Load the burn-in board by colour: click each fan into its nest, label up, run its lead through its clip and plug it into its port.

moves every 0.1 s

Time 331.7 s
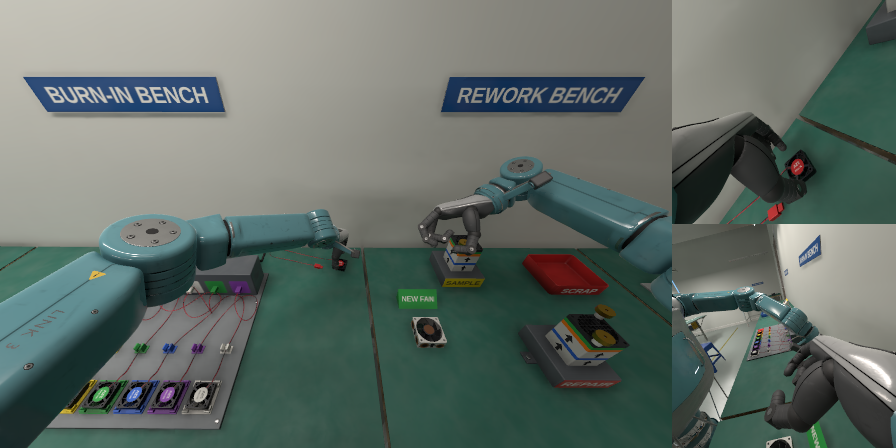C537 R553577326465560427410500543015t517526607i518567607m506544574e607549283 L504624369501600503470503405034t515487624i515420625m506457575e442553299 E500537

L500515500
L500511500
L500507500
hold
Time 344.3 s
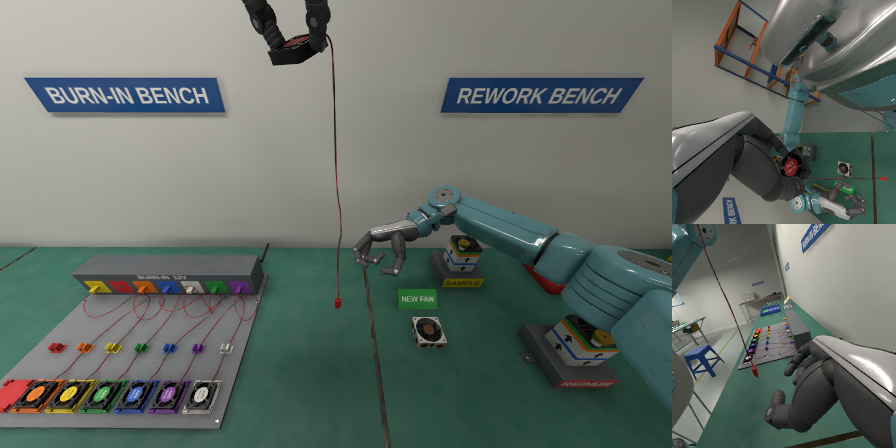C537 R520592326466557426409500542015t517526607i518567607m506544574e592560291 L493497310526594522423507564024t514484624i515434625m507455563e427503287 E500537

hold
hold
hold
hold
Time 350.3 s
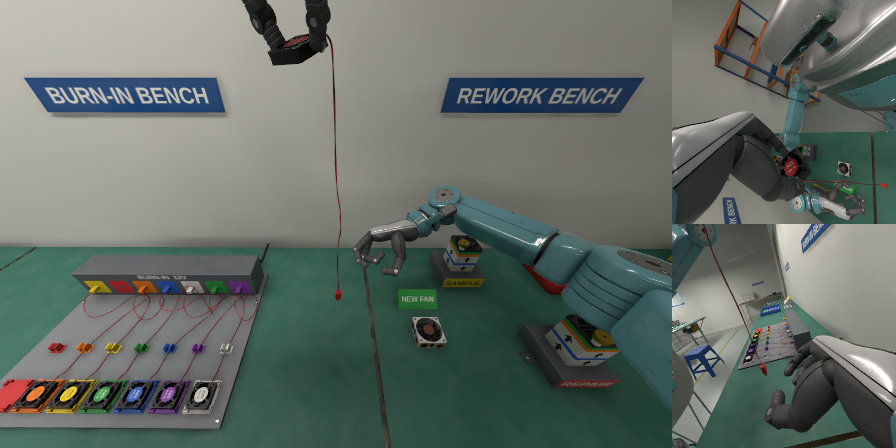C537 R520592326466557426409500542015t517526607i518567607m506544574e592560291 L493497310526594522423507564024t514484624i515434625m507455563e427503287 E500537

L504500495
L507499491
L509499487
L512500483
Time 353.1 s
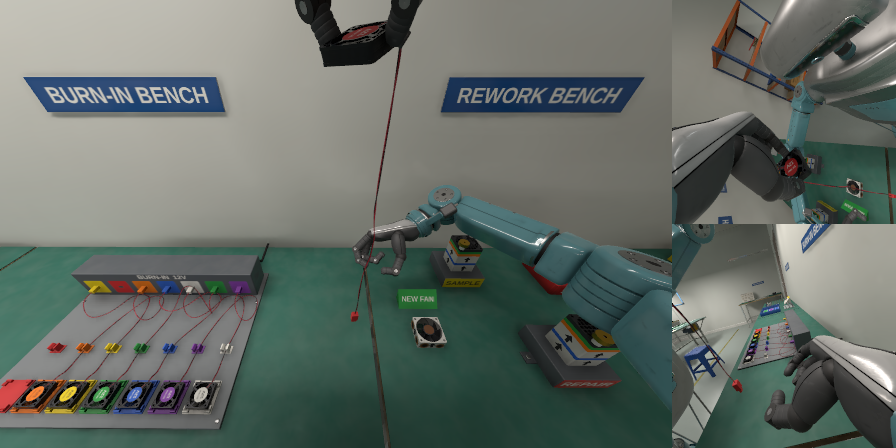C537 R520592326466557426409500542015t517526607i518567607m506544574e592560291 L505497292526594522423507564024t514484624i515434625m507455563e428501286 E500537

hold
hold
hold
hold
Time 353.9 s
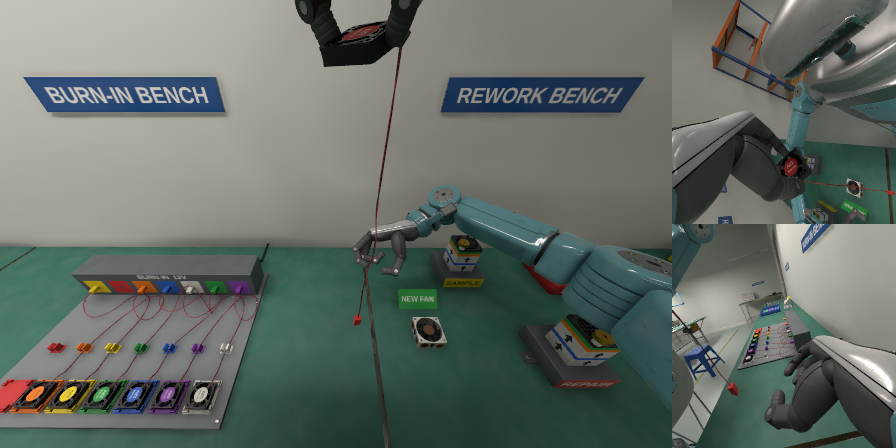C537 R520592326466557426409500542015t517526607i518567607m506544574e592560291 L505497292526594522423507564024t514484624i515434625m507455563e428501286 E500537

hold
hold
hold
hold
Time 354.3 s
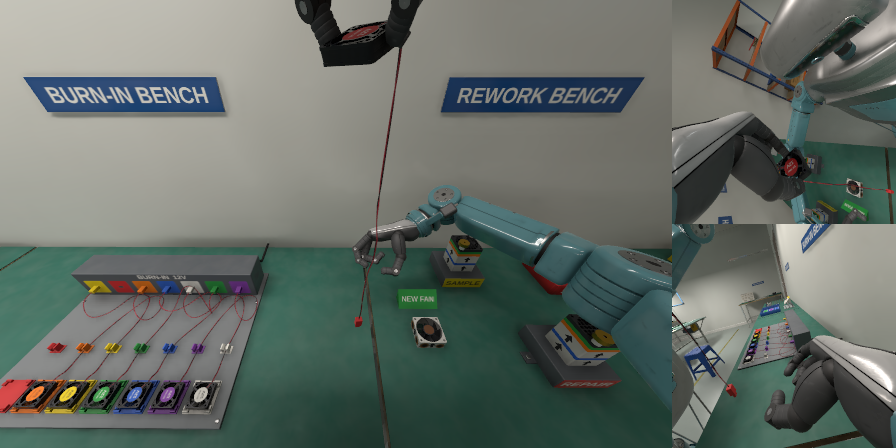C537 R520592326466557426409500542015t517526607i518567607m506544574e592560291 L505497292526594522423507564024t514484624i515434625m507455563e428501286 E500537

hold
hold
hold
hold
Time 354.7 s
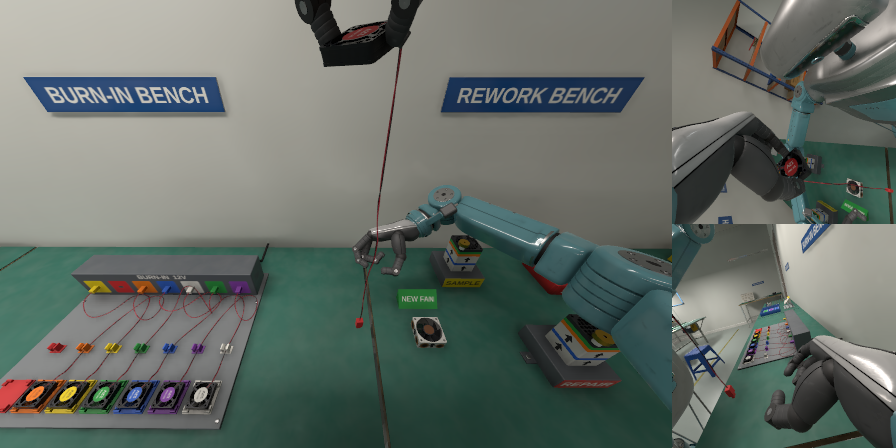C537 R520592326466557426409500542015t517526607i518567607m506544574e592560291 L505497292526594522423507564024t514484624i515434625m507455563e428501286 E500537

hold
hold
hold
hold
hold
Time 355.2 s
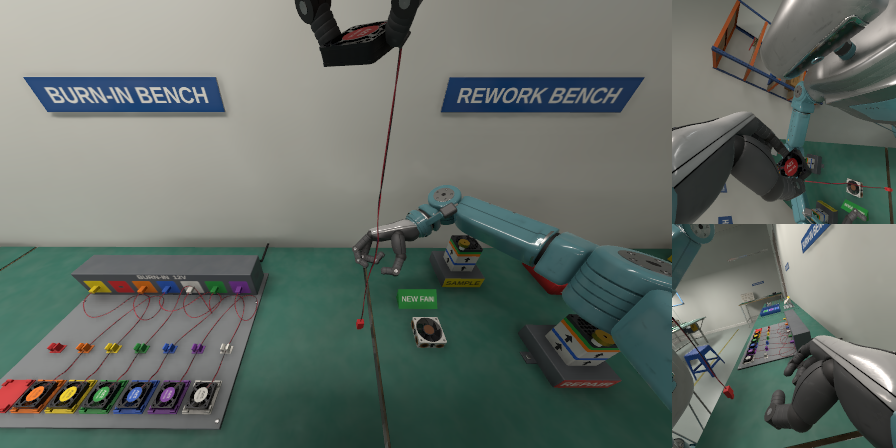C537 R520592326466557426409500542015t517526607i518567607m506544574e592560291 L505497292526594522423507564024t514484624i515434625m507455563e428501286 E500537

hold
hold
R498501496500498500500
R496502491501494500500
R492505484501490501500
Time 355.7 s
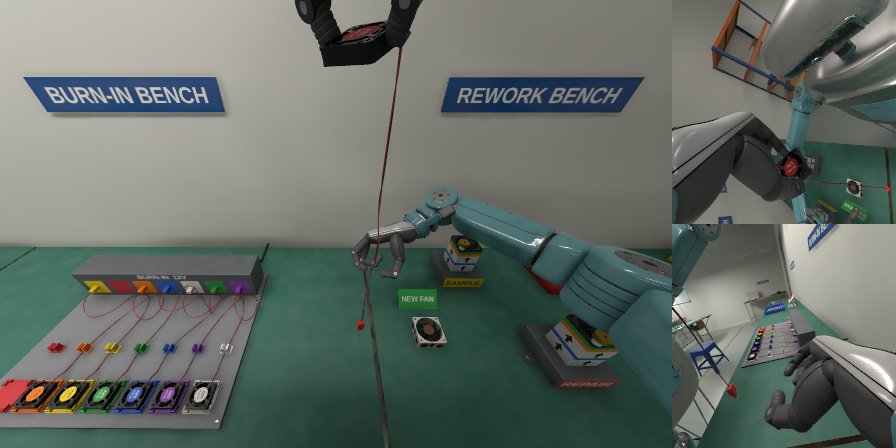C537 R519592324470558424407500537015t517526607i518567607m506544574e591560291 L505497292526594522423507564024t514484624i515434625m507455563e428501286 E500537

R488507479501486502500e489502504
R486508475501483502500
R486507474501483502500
R486508474501483502500
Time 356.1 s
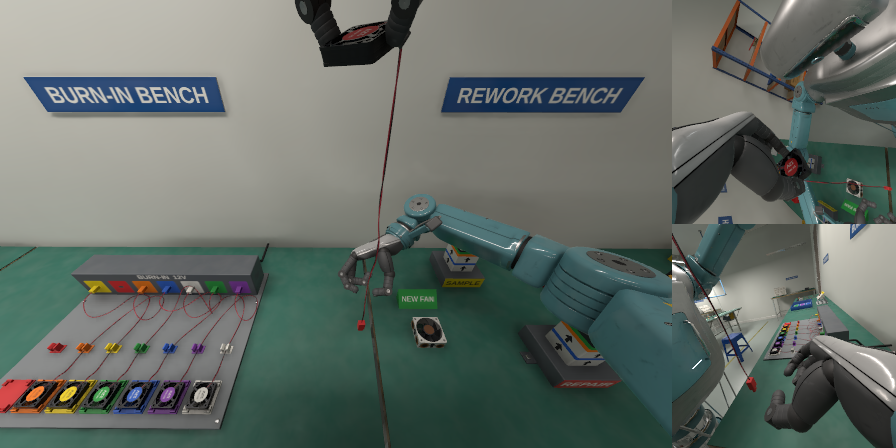C537 R514596313487558420401496514015t517526607i518567607m506544574e586562293 L505497292526594522423507564024t514484624i515434625m507455563e428501286 E500537

R487507476501484502500
R490505482501488501500
R494503488500492501500
R497502494
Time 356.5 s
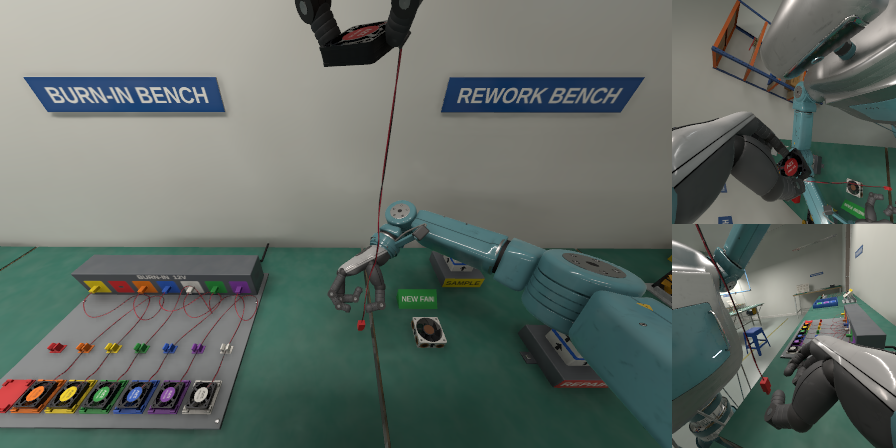C537 R511598306499559419400494498015t517526607i518567607m506544574e581564294 L505497292526594522423507564024t514484624i515434625m507455563e428501286 E500537

R499501498500499500500
hold
hold
R500500498
R501499495
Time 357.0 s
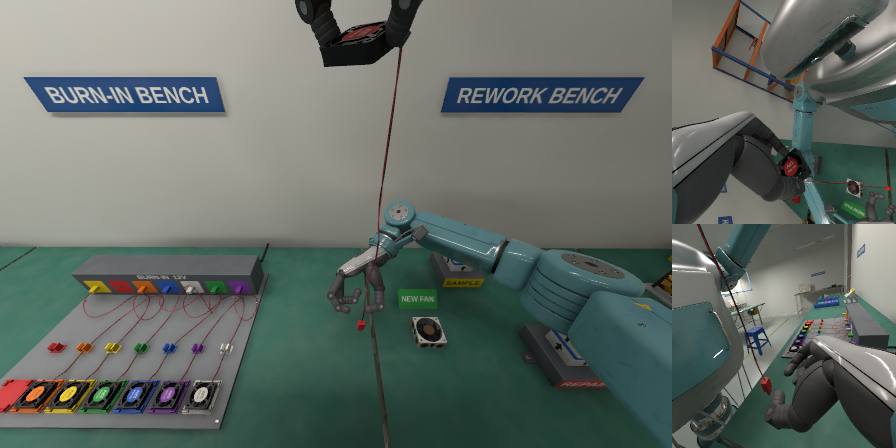C537 R511598305499559419400495497015t517526607i518567607m506544574e581564294 L505497292526594522423507564024t514484624i515434625m507455563e428501286 E500537

R502499491
R502500488499499501500e511499497
R502500487
R502500489
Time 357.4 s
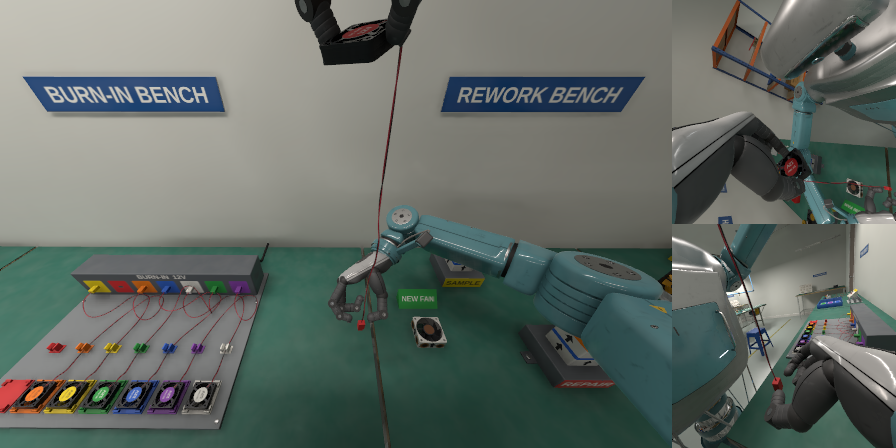C537 R511598301499558419400494496015t517526607i518567607m506544574e585564292 L505496292526594522423507564024t514484624i515434625m507455563e428501286 E500537

R501500492
R501500495
R500500498
hold
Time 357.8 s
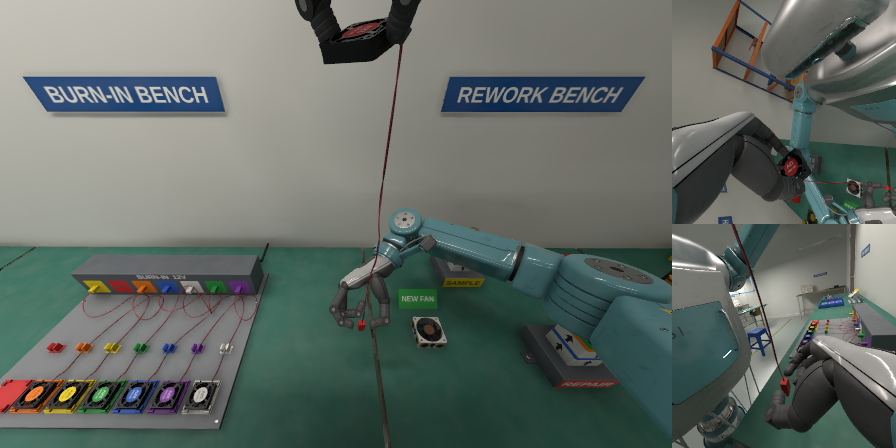C537 R512598298499558419400494497015t517526607i518567607m506544574e587564292 L505496292526594522423507564024t514484624i515434625m507455563e428501286 E500537

hold
Rt500505500i500496501
hold
Ri500495500
Rt500502500i501495500
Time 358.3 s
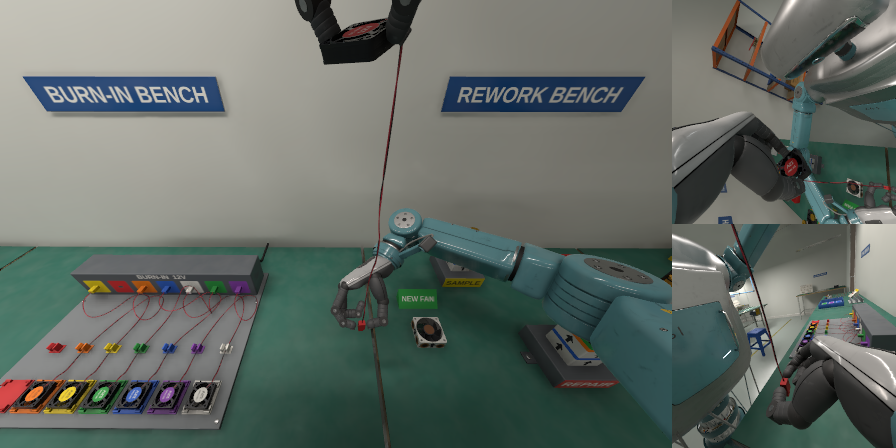C537 R512598298499558419400494497008t518531607i518563608m507544574e587564292 L505496292526594522423507564024t514484624i515434625m507455563e428501286 E500537

Ri501495500
Rt500502500i501495500
Rt500503500i500495500
Rt500503500i500495500
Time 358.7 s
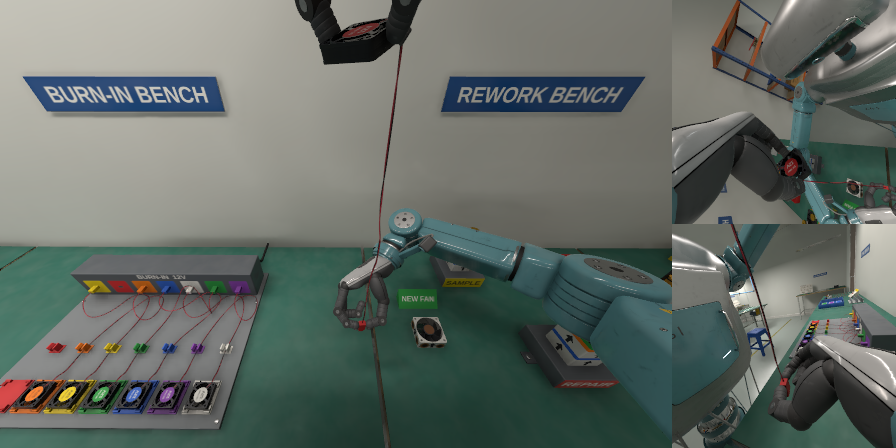C537 R512598298499558419400494496003t517533607i518557609m507544574e587564292 L505496292526594522423507564024t514484624i515434625m507455563e428501286 E500537

Rt500500499i500499499
Rt501503497i501496497m500500498
Rt501507496i501493495m500500497
Rt501508496i501493496m500500497
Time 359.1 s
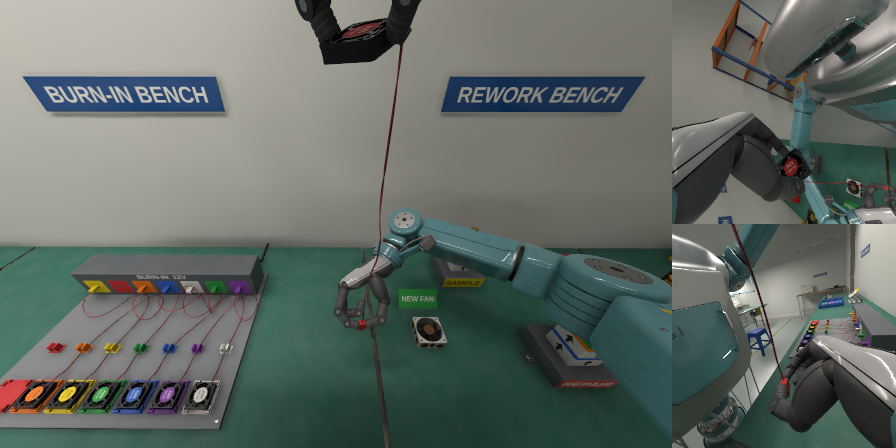C537 R512598298499558419400494496001t518534605i519556608m507544572e587564292 L505496292526594522423507564024t514484624i515434625m507455563e428501286 E500537

Rt501508497i502491496m500500497
Rm500500497
Rm500500497
Ri501491495m500500497
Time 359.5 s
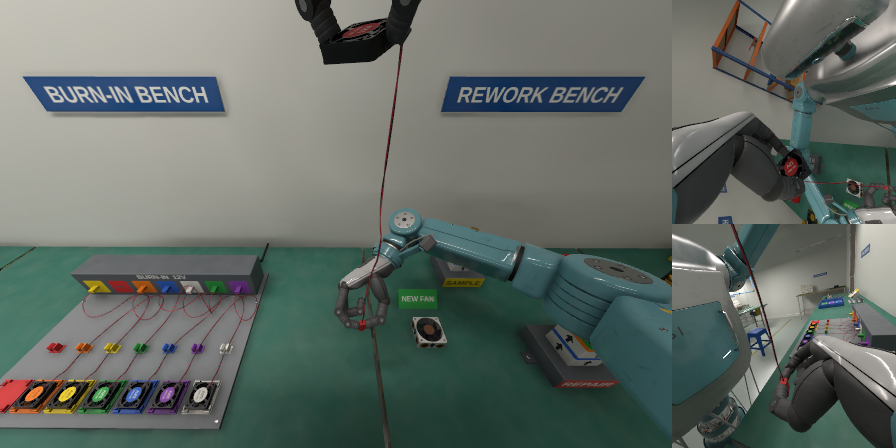C537 R512598298499558419400494496001t518534606i520556608m507544569e587564292 L505496292526594522423507564024t514484624i515434625m507455563e428501286 E500537

hold
Rm500500497 B500502500
B499506500
Rm500500497 B498513500
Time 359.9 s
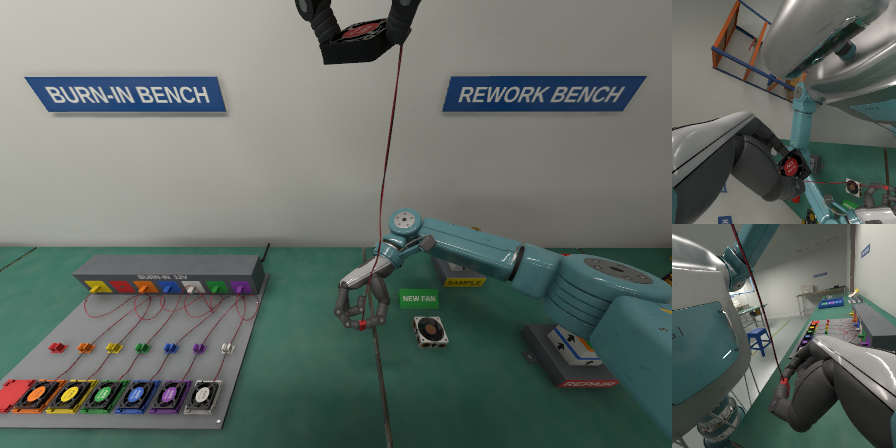C537 R512598298499558419400493497001t518534606i519556608m507544565e587564292 L505496292526594522423507564024t514484624i515434625m507455563e428501286 E500537

B498520500
B497527500
Rm500501499 B497533500
B496539500
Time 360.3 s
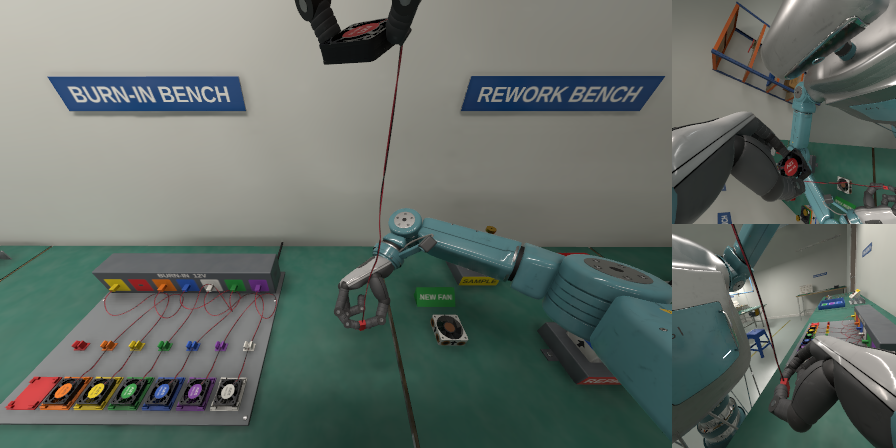C537 R512598298499558419400494497001t518534606i519556608m507545563e589564292 L505496292526594522423507564024t514484624i515434625m507455563e430501286 E500537

B495545500
B494550500
B494555501
B494559501
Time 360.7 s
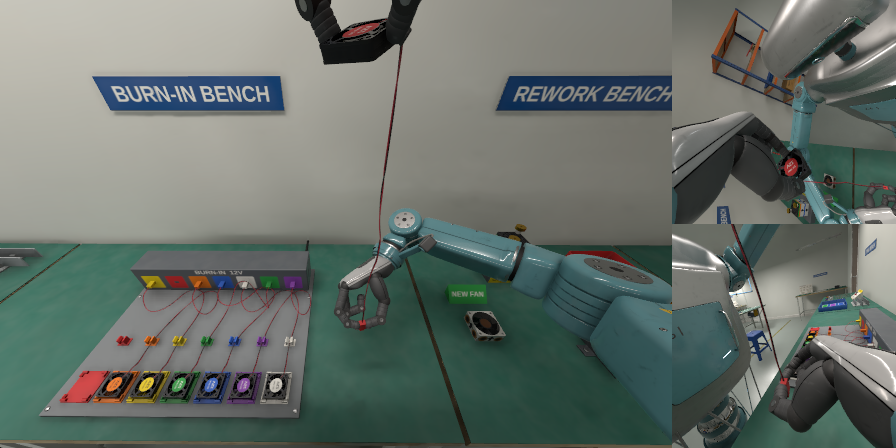C537 R512598298499558419400494497001t518534606i519556608m507545563e590564292 L505496292526594522423507564024t514484624i515434625m507455563e431501286 E500537

B493562500
B493565500
B493567500
B492569500
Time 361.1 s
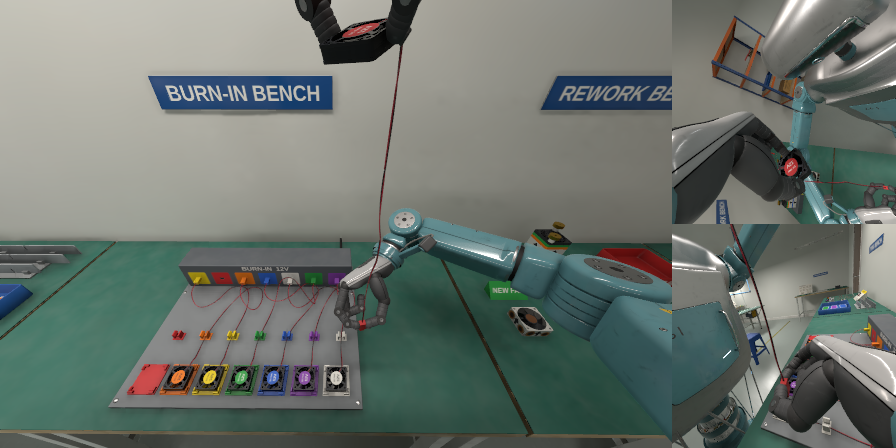C537 R512598298499558419400494496001t518534606i519556608m507545563e590564292 L505496292526594522423507564024t514484624i515434625m507455563e432501286 E500537

B492570500
B492571500
B492571501
B493569501
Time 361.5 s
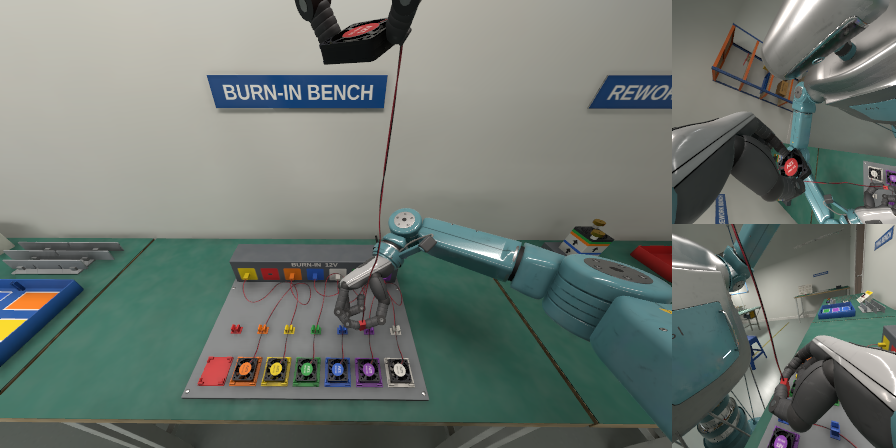C537 R512598298499558419400494496001t518534606i519556608m507545563e591564292 L505496292526594522423507564024t514484624i515434625m507455563e432501286 E500537

B493567500
B493565500
B493562500
B494559500
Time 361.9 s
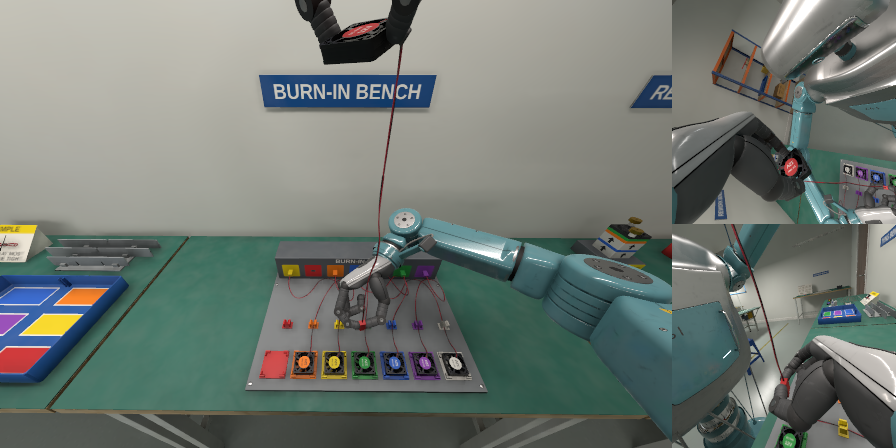C537 R512598298499558419400494496001t518534606i519556608m507545563e590564292 L505496292526594522423507564024t514484624i515434625m507455563e432501286 E500537

B494555500
B494550500
Rt500507497i502491494 B495544500
B496539501
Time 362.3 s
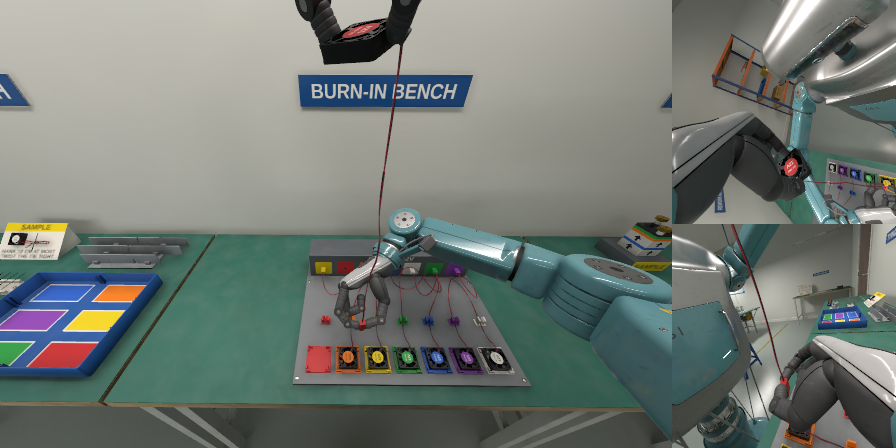C537 R512598298499558419400494496001t518534606i519556608m507545563e589564292 L505496292526594522423507564024t514484624i515434625m507455563e430501286 E500537

B496533501
B497527500
B498520500
B499514500
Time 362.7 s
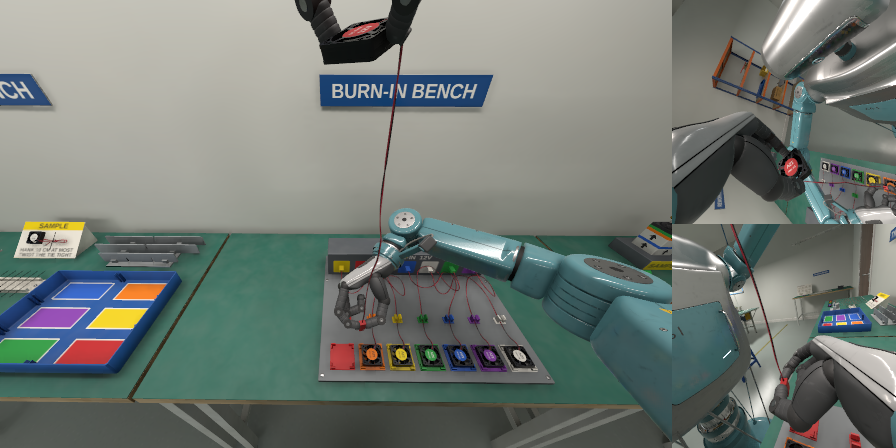C537 R512598298499558419400494496001t518534606i520556608m507545563e588564292 L505496292526594522423507564024t514484624i515434625m507455563e429501286 E500537

B499507500
hold
hold
hold
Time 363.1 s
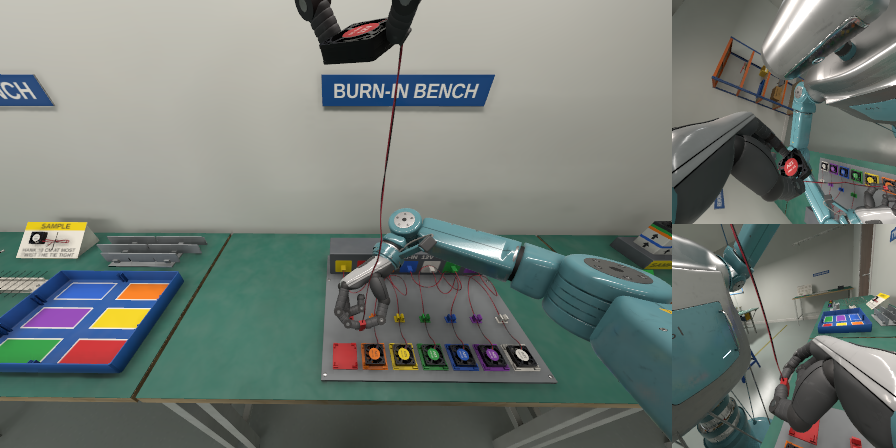C537 R512598298499558419400494496001t518534606i520556608m507545563e586564292 L505496292526594522423507564024t514484624i515434625m507455563e428501286 E500537

hold
hold
hold
hold
hold
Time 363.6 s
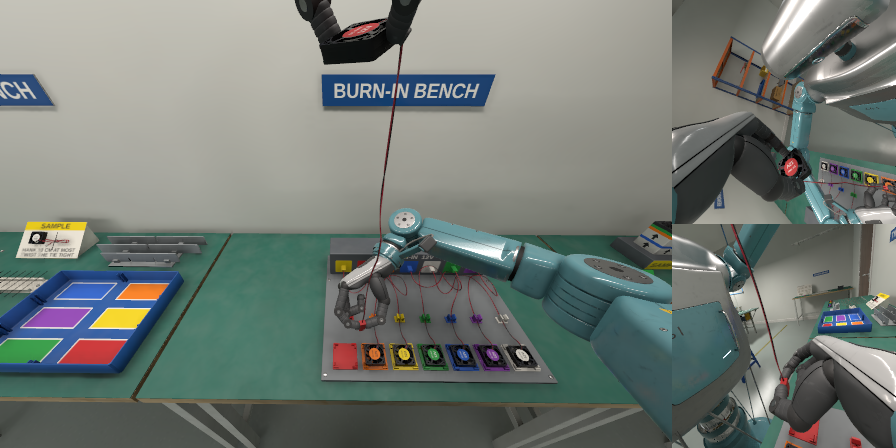C537 R512598298499558419400494496001t518534606i520556608m507545563e587564292 L505496292526594522423507564024t514484624i515434625m507455563e428501286 E500537

R500498502502500500500 L499505500500499500500
R501495505504500500500 L499512501499498501500
R501490510508501500500 L497522502498497501500
R502487514511501501500 L496531503498495502500
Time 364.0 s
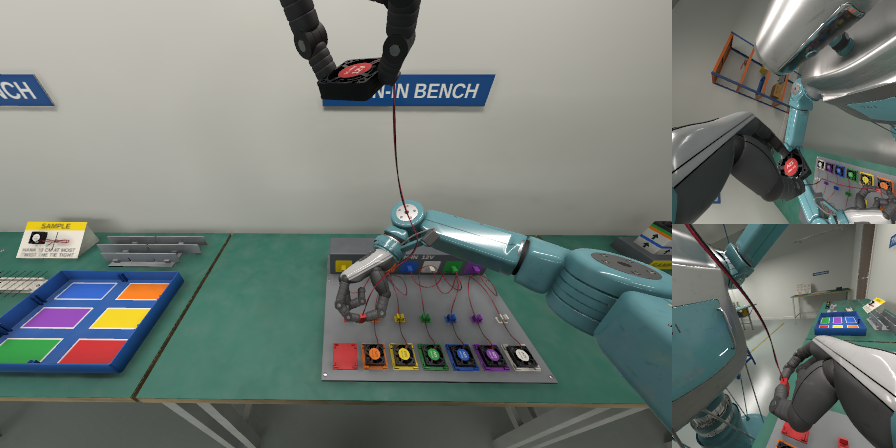C537 R512595301498565424400494497001t518534606i520556608m507545563e587562292 L504503293524595521421507561024t514484624i515434625m507455563e425504287 E500537

R503483518515501501500 L495540503498494502500e479520506
R503481520517502501500 L495545503497493502500e477523505
R503479520518502501500 L495548504497493502500e479522504
R503480520517502500500 L495549504497493503500
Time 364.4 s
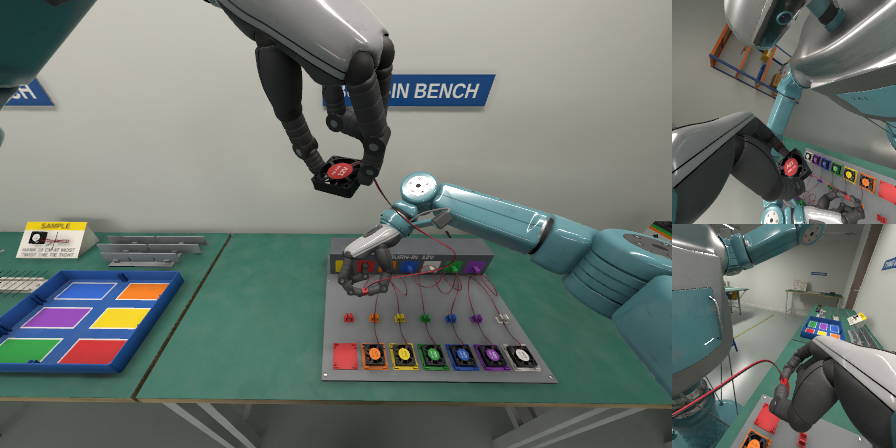C537 R513588310496582442400493498001t518534606i520556608m507545563e590555292 L502523294519596520415506552024t514484624i515434625m507455563e416514289 E500537

R503480521517502500500 L494548503497493503500
R503481520518501501500 L494548504496492502500
R502481521518501501500 L494548505496492502500e482522499
R502481520518502500500 L495548504497493502500e484519498
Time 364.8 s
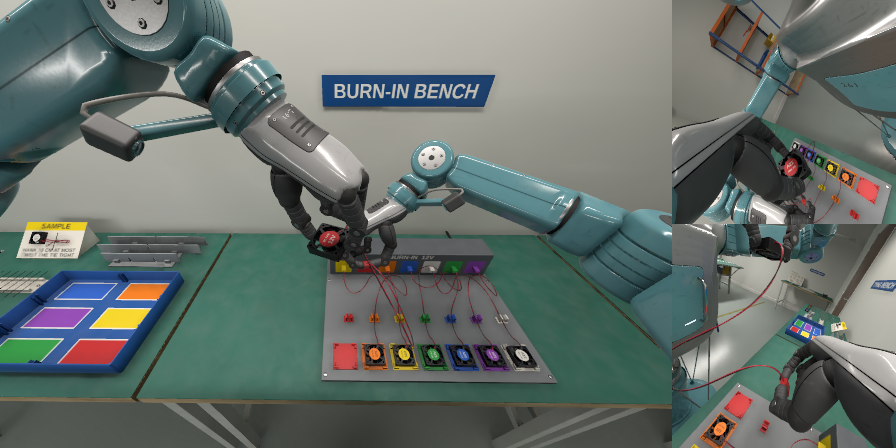C537 R514580320494594465400493498001t518534606i520556608m507545563e592547292 L499544296514598517409506542024t514484624i515434625m507455563e409524290 E500537

R502480520518502500500e506482498 L496548503497493502500
R501481520517502501500t501506498i501490493e504483498 L498548504497493502500
R499481520517502501500 L501547504497493502500
R497482519518502500500 L503548504496492501500
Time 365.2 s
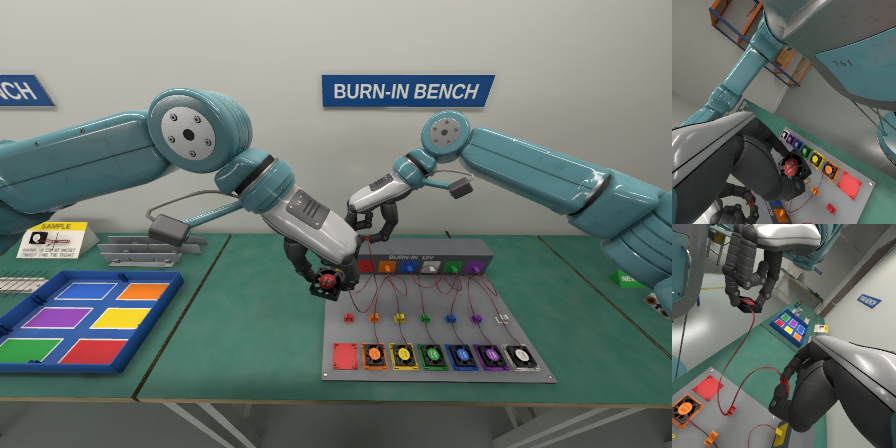C537 R514572330493599491400493499002t518534606i519556608m507545563e594541292 L499565297509599513405505531024t514484624i515434625m507455563e404532290 E500537

R496482520518502500500 L505548505496492501500
R495482520518501500500 L506548505497493501500
R495483519518501500500 L508547504497493501500
R494482519518502501500 L508547504496492501500e506519504
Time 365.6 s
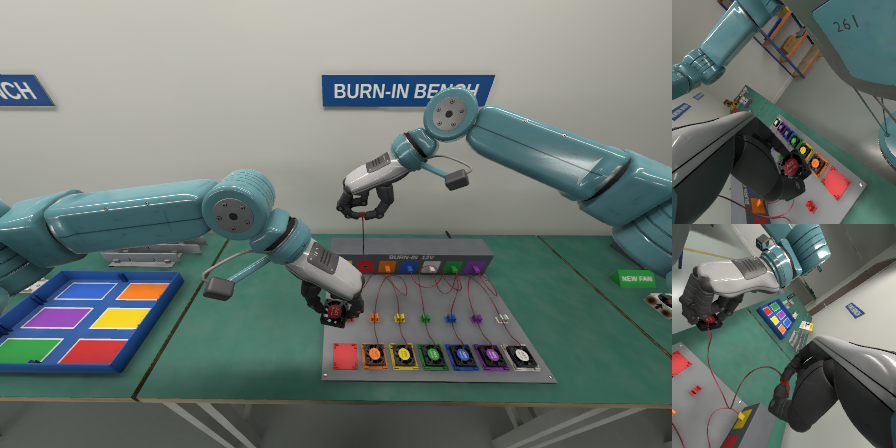C537 R512564339493598518400493499002t518534606i519556608m507545563e594536291 L502585299507599508402505520024t514484624i515434625m507455563e405542291 E500537

R494482520517502501500 L507548505496492501500e506519503
R494483520517502500500 L507548505497493501500
R494483520518502500500 L506547504497493501500
R494484519518502500500e499491499 L505546504497493501500
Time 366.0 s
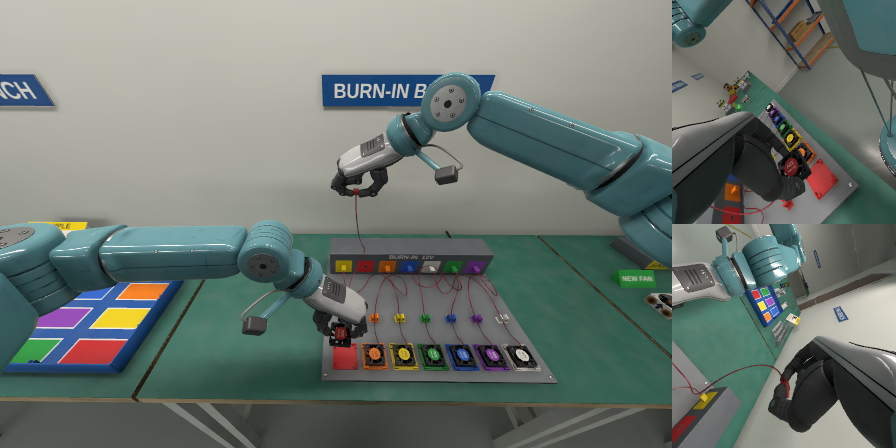C537 R510556349494590542400493501002t518534606i519556608m507545563e593533291 L504606301504600503400504509024t514484624i515434625m507455563e408551292 E500537

R495485518516502501500e499490499 L503541502497493501500
R496488515513501501500e500495499 L502535501498494500500
R498491510509501500500 L501525501498496500500
R498495506506501500500 L500516501499498500500
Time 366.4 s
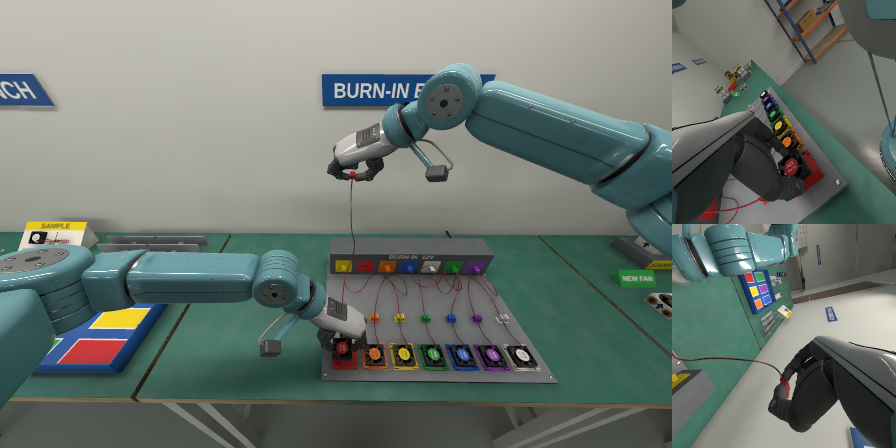C537 R508551355494582557400492501002t518534606i519556608m507545563e592530291 L505619301503600500400503502024t514484624i515434625m507455563e410559292 E500537

L500507500
R500499501501500500500
hold
hold
